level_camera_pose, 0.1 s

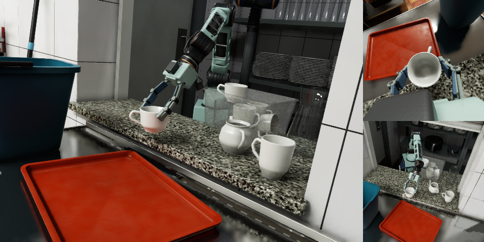R -66 231 944, -49 79 -37, -61 -1 79, 90. Camera 334, 3 26 97, 99 -11 0
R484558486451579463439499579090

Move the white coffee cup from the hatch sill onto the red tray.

R482562471459579454425500567076
